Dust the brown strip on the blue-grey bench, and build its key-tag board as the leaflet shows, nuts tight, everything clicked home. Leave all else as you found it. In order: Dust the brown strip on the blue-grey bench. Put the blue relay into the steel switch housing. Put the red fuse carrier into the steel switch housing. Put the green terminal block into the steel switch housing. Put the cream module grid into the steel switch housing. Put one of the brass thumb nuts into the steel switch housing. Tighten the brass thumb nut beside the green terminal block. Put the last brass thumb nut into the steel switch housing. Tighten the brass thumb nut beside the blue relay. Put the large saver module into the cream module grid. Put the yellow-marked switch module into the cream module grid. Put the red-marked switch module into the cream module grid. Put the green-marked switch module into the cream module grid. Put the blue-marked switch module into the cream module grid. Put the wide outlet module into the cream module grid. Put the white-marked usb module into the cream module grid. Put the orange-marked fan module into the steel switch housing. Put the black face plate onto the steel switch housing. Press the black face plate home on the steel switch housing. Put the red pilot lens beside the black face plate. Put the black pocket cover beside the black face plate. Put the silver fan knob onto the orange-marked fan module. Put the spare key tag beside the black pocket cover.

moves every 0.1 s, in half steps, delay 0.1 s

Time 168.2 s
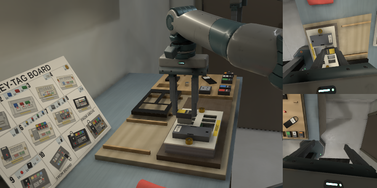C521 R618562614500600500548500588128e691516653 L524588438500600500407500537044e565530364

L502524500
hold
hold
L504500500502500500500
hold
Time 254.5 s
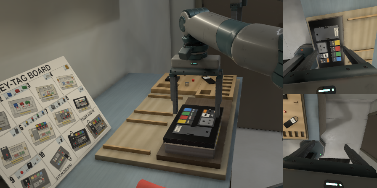C521 R618562614500600500548500588128e691517653 L534588444500600501407500536112e565530363

L526482660500500500460e394498631
L529490670500500500460
L531494674500502500460
L534496676500502500472
L534498678
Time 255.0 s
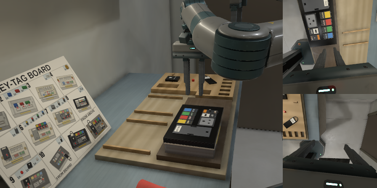C521 R618562615500600500548500588128e691517653 L539585476500600500407500536026e546530389

L532498678
L532500676e452496680
L531498676e467496678
L531498674e480496681
L531498676e492498680
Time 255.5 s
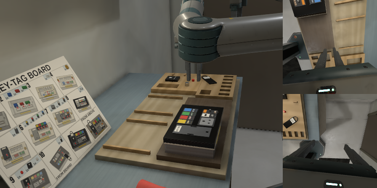C521 R618562615500600500548500588128e691517653 L545585512501600499407501536026e533530425

L529502674
L529506674
L528514664
L527526650
L519538613
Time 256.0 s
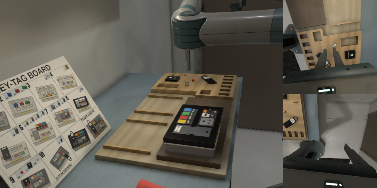C521 R618562615500600500548500588128e691517653 L551586547501600499407501536026e534529461

L511546575
L504536538
L499522514
hold
hold
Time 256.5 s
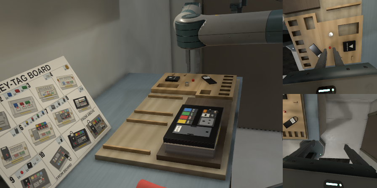C521 R618562615500600500548500588128e691517653 L553593560501600499407501536026e538533477

hold
hold
hold
L499498494
hold
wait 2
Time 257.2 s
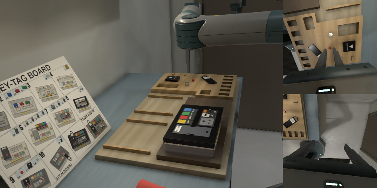C521 R618562615500600500548500588128e691517653 L553593560500600500407500536026e538533476

hold
L504522496
L504544498
L504556496
L502550498
L502532498
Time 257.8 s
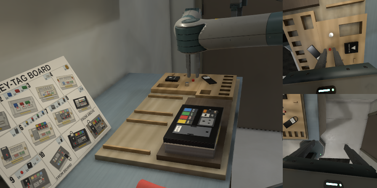C521 R618562615500600500548500588128e691517653 L553600560500600500407500536026e538536476

hold
hold
hold
hold
L500498498502500502474
hold
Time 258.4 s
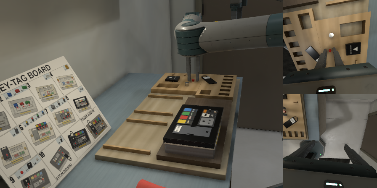C521 R618562615500600500548500588128e691517653 L553603560500600500407500536026e538539476

hold
L502498498500500500500
hold
hold
hold
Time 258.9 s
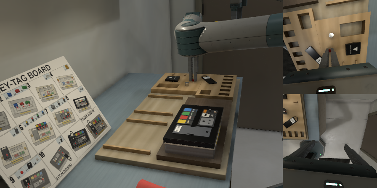C521 R618562615500600500548500588128e691517653 L553603560500600500407500536009e538539475

hold
L500476498
L499454494
L498424482
L498410460
L492412420
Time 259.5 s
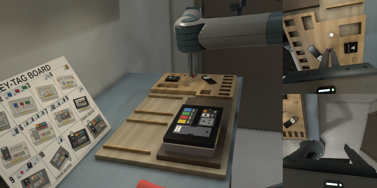C521 R618562615500600500548500588128e691517653 L553596558500600501407499536009e538536475

L488426383
L483452353
L484472339
L483488333
L483496333
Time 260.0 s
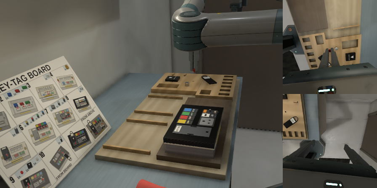C521 R618562615500600500548500588128e691517653 L550584534499600501407499536009e533529454

L483498331
L483500331e516500336
L483500331
L483500331
L483500331
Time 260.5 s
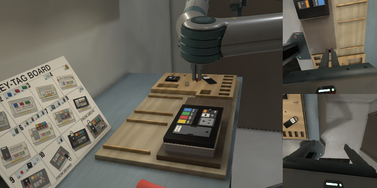C521 R618562615500600500548500588128e691517653 L546583501499600501407499536009e534529421

L483500331
L483500333
L483500333
L484500335e594492352
L484500335
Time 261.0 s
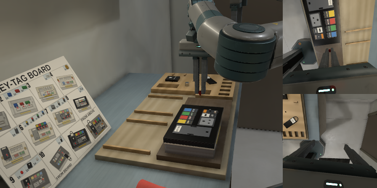C521 R618562615500600500548500588128e691517653 L542584468500600501407499536009e547530386

L484500335
L484500337
L484504343
L486508355
L490518380
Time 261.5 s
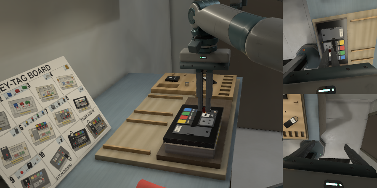C521 R618562614500600500548500588128e691517653 L538584435500600501407500536009e570528359

L493524410
L497524448
L497518474
hold
hold
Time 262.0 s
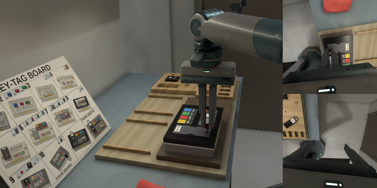C521 R618562614500600500548500588128e691517653 L537589421500600501407500536009e583527349

hold
hold
hold
L504498502
L504498504
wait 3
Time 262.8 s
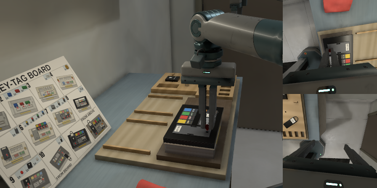C521 R618562614500600500548500588128e691517653 L537589421500600500407500536009e583527349

hold
L502500502
L502502502
L502508502
L502512500
L502510500
hold
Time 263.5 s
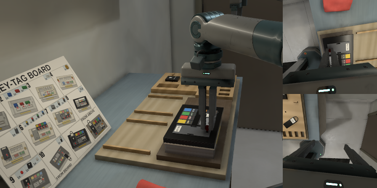C521 R618562614500600500548500588128e691517653 L537590421500600500407500536009e583528350

hold
L502496500
L502492500
L502490500
hold
hold
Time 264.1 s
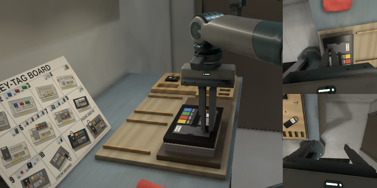C521 R618562614500600500548500588128e691517653 L537590421500600500407500536009e583528349

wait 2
L500500500
L500502500498500500500
L500506500
L500508500
hold
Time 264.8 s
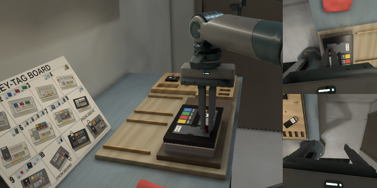C521 R618562614500600500548500588128e691517653 L537590421500600500407500536009e583528350

hold
hold
hold
L502504500
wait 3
L500504500
hold
L500504502
L502504502
hold
hold
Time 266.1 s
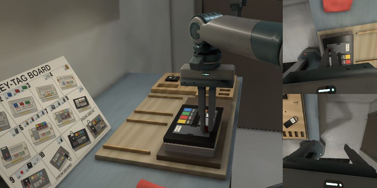C521 R618562615500600500548500588128e691517653 L537591421500600499407500536009e582528350

L504504500
L504504498
L502504498
L500502500
hold
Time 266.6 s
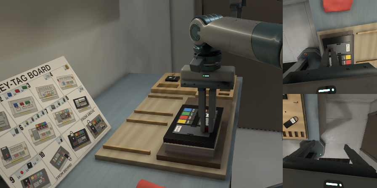C521 R618562614500600500548500588128e691517653 L537591421500600500407500536009e583528350

L500502502
L502504502
L502508502
L502510502
hold
L502510500
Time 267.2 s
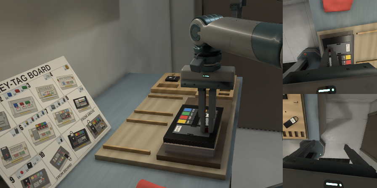C521 R618562615500600500548500588128e691517653 L537592421500600499407500536009e583528350

L502510500500500498500
L502508500
hold
L502506498
hold
L502506500
L502504502
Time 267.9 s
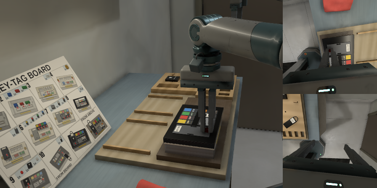C521 R618562615500600500548500588128e691517653 L537592421500600499407501536009e582528350

L504504500
hold
L504506498
hold
L504504496
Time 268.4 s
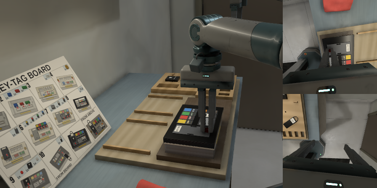C521 R618562615500600500548500588128e691517653 L537592421500600499407500536009e583528350

L502504498
L500504498
hold
L500506498
L500506500
L500506502
L500504504
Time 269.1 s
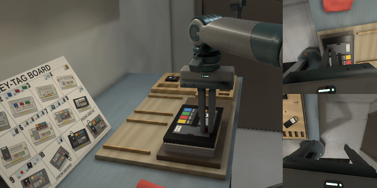C521 R618562615500600500548500588128e691517653 L537592421501600499407501536009e582528350

L502504504
hold
L504506504
L506506503
L506504503
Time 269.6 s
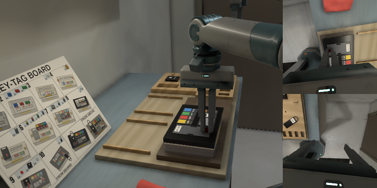C521 R618562614500600500548500588128e691517653 L537592421500600499407501536009e582528350

hold
L508504501
L508504499
hold
L508504497
hold
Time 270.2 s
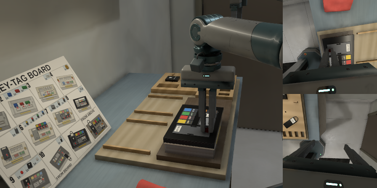C521 R618562614500600500548500588128e691517653 L537592421500600499407500536009e583528350

L506504495
L504506496
L501506494
hold
L499504494
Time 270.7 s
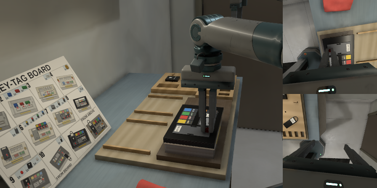C521 R618562615500600500548500588128e691517653 L537592421500600500407500536009e583528350

L498506496
hold
L496506496498500500500
L494506499
hold
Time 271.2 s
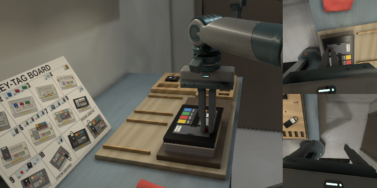C521 R619562615500600500548500588128e691517653 L537592421501600500407501536009e583528350

L494504501
L496506502
hold
L498504504
L499504506
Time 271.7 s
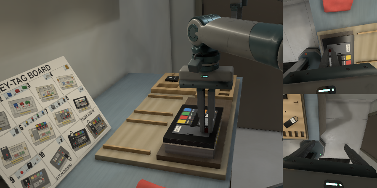C521 R618562614500600500548500588128e691517653 L536592421501600499407502536009e582528350

L499506508
L501504510
L503504510
L503504510
L505504508
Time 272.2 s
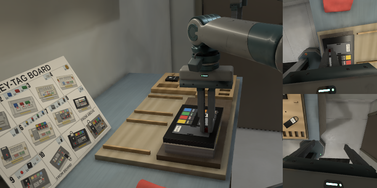C521 R618562614500600500548500588128e691517653 L537592421501600498407502536009e581528351

L507504505
L506504503
L506504499
L506504497
L506504495
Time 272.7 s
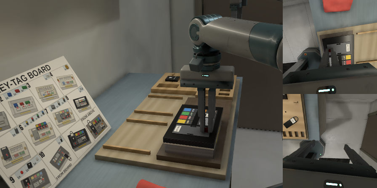C521 R618562614500600500548500588128e691517653 L537592421500600498407501536009e582528350

L505504493
L503504494
L504504496
L506506497
hold
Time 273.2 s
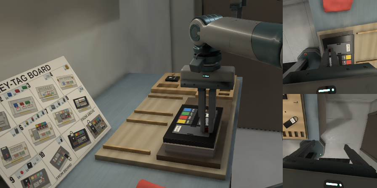C521 R618562615500600500548500588128e691517653 L537592421500600500407500536009e583528350

L508506495
L507504493
L509506493
hold
L509506491
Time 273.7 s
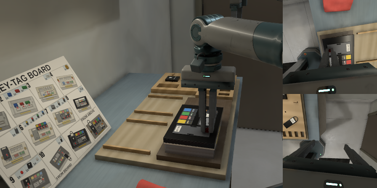C521 R618562615500600500548500588128e691517653 L537592421500600500407500536009e583528349

L507506489
hold
L507506487
L505506487
L502500498500500500500
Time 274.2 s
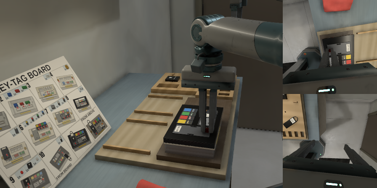C521 R618562615500600500548500588128e691517653 L537592421499600501407499537009e584527349

hold
hold
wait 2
L504510496
L504518496496500498500
L504520496
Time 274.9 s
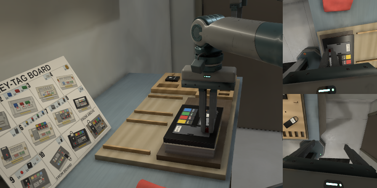C521 R618562615500600500548500588128e691517653 L537592421499600501407499537009e584527349

L504518496
L504508496
L504500496
L504498496
hold
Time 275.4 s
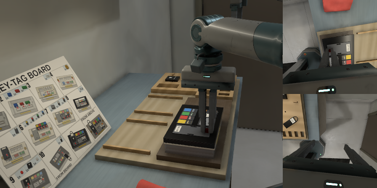C521 R618562615500600500548500588128e691517653 L537592421499600500407500537009e583528349

hold
hold
L502498500500500500500
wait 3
L502498500500500500510
L502498500500500500508
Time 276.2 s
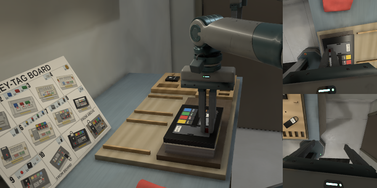C521 R618562614500600500548500588128e691517653 L537592421500600500407500537009e583528349

hold
hold
L502498500
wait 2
L504480498
L502464502
L501456534500510500500
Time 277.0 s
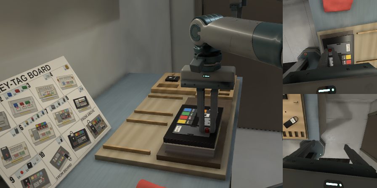C521 R618562614500600500548500588128e691517653 L537591421500600500407500537017e583528349

L497462575498520500500
L496476621498530500500
L493486649498536500540
L494492665500540500540
L495494671500544500540e371518637
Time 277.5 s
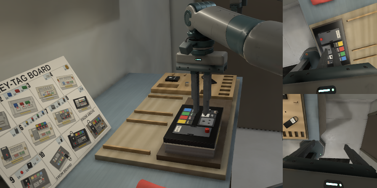C521 R618562615500600500548500588128e691517653 L536585439500600499414500551032e570530359

L495496673502548500517e382514644
L495498673500550500500
L495498673502552500500
L495498673502552500500
L493498674502554502500
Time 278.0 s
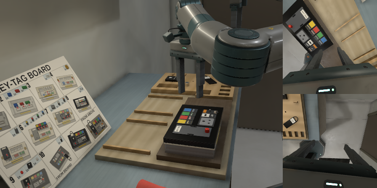C521 R618562615500600500548500588128e691517653 L534585474500600499436501577064e546533389

L493498672502554502500
L495498671502556502500e454490667
Re498500500 L495498671500556500500e466470666
L493498674500554502500e474466667
L493500672502554502500
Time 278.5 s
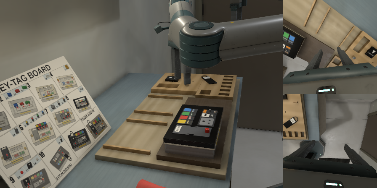C521 R618562615500600500548500588128e691516653 L533584509501600499470501595064e534532423

L491498672502552502500
L491498672502552502500
L493500672502550502500
L493506670502548502500
L492516660502544502500
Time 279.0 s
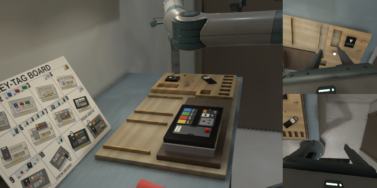C521 R618562615500600500548500588128e691517653 L531585545501600499506501600064e533529458

L492528643502542502500
L493542607504538502500
L495548569504534502500
L495538533504524504500
hold
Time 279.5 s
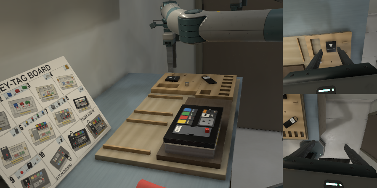C521 R619562615500600500548500588128e691517653 L530592569500600499533501594064e541531484

L498506500502504502500
hold
hold
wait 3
L499498494
hold
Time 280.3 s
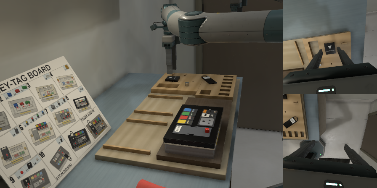C521 R618562615500600500548500588128e691517653 L530593570500600500536500593064e542532486

L499498494
hold
hold
hold
L504508498
L508520499500500498500
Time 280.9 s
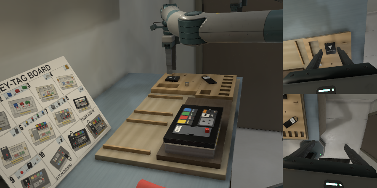C521 R618562615500600500548500588128e691517653 L530593570500600500536500593064e542532485

L510530499
L508534499
L504536500500498500500
L504538498
L502530498
